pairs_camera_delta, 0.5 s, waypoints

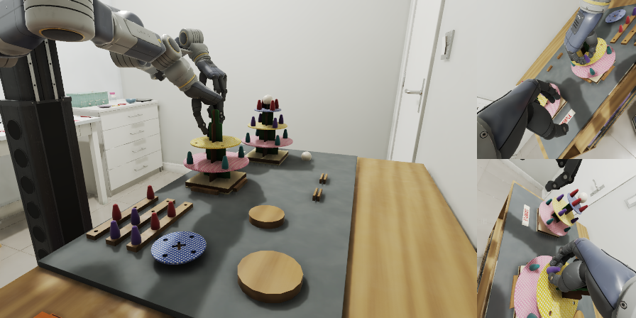R -84 -86 841, 11 98 16, 80 -18 58, 11, tips 15 33 124, 24 59 126, 6 58 126, -10 40 64, -21 39 58. L -94 -204 1008, 0 95 30, -74 -20 65, 52, tips 15 -13 125, 23 -80 126, 6 -81 126, -10 -40 66, -21 -39 60. Base. Camera 326, 0 -95 -30

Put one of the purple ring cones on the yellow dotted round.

R: position x=+0 y=+0 z=+0 rotation rx=+0.1 ry=+0.1 rz=-0.2 grip=+9 thumb thumb_x=+0 thumb_y=-5 thumb_z=+0 index index_x=+0 index_y=+5 index_z=+0 middle middle_x=+0 middle_y=+5 middle_z=+0 ring ring_x=+0 ring_y=+0 ring_z=+0 little little_x=+0 little_y=+0 little_z=+0 | L: position x=+0 y=+0 z=-1 rotation rx=-0.2 ry=-0.3 rz=+0.1 grip=+1 thumb thumb_x=+0 thumb_y=+0 thumb_z=+0 index index_x=+0 index_y=+0 index_z=+0 middle middle_x=+0 middle_y=+1 middle_z=-1 ring ring_x=+0 ring_y=+0 ring_z=-1 little little_x=+0 little_y=+0 little_z=+0 | base forward=+0 left=+0 turn_left=+0.0
